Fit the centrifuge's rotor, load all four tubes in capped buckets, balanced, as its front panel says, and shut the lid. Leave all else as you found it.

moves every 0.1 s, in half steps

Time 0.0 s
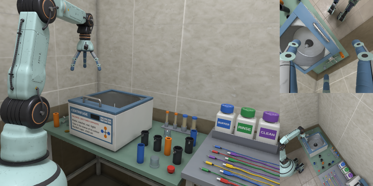C514 R419537530500600499402500521142t500418647i571541647m429541647e399474445

hold
R500494500
R500480500e500482500
R500464500e500464500
R501452502e500456500
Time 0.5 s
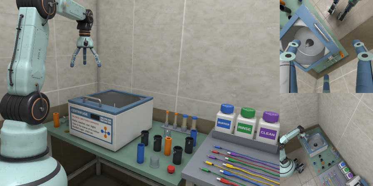C514 R419531530500600500402500521142t500418647i571541647m429541647e399470445

R501450502500500500500e500458500
R500452500e500458500
R500458500e500458500
R500466500e500456500
R500484500e500460500
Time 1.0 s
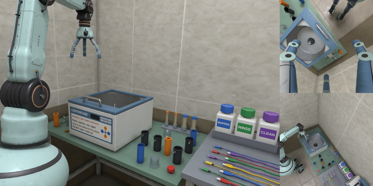C514 R419520530500600500402500521142t500418647i571541647m429541647e399459445

hold
hold
hold
hold
hold
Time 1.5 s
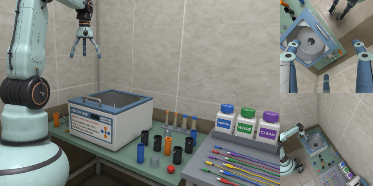C514 R419520530500600500402500521142t500418647i571541647m429541647e399456445

R492514488496504500500t500512500i490494500m510494500
R483530468494510501500
R472548447491514500500t500511500i491495500m509495500
R465564430487518500500t500507499i491495499m509495499
R460574421484522499500t500506500i491495500m509495500
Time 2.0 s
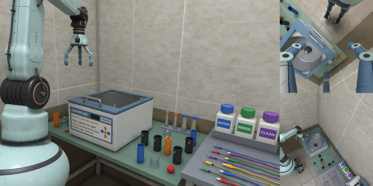C514 R413530519500600492405502531120t500432647i559534647m441534647e397455439

R458578416482524500500t500505500i491495500m509495500
R457578414482524500500t500506500i490494500m510494500
R458578416482524500500t500507500i490494500m510494500
R458580416482524500500t500508500i490494500m510494500
R459578418483524501500t500508500i490494500m510494500
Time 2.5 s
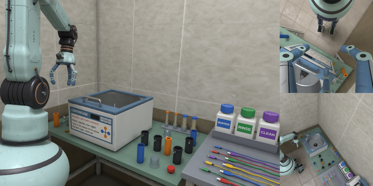C514 R401554492497597475416511553088t500443647i543525647m457525647e396454431

R459574420485524501500t500508500i490494500m510494500
R462568425487522500500t500508500i489494500m511494500
R470554441489516501500t500508500i489494500m511494500
R479536461491510500500t500511500i495497500m505497500
R491518480494506501500t500512500i495497500m505497500
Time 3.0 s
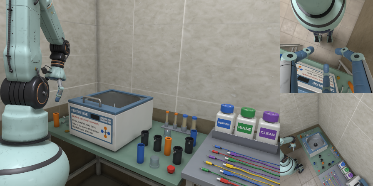C514 R393569476493594466425518564059t500457647i530517647m470517647e397454431

R497506495t500512500
Rt500503499i493496498m507496498
Rt500513496i481489492m519489492
Rt500505499i495497498m505497498 B501500499
Rt500513497i489494496m511494496 B507500493
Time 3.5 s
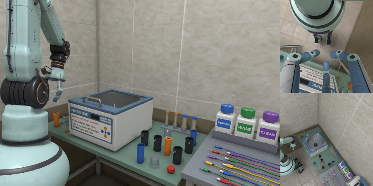C514 R393569476493594465425518564029t500471645i517510643m483510643e397454431

Rt500497502i511506504m489506504 B520500481
B534499467
B547499455
B555498447
B560497442
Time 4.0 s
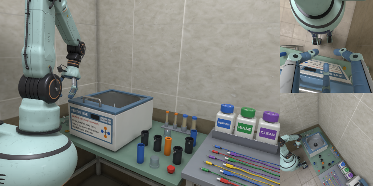C514 R406569498487594467436518575047t500468646i527515646m473515646e402454450

Ri501501500m499501500 B559497441
B558498443
B552498449
B542498459
B530499470
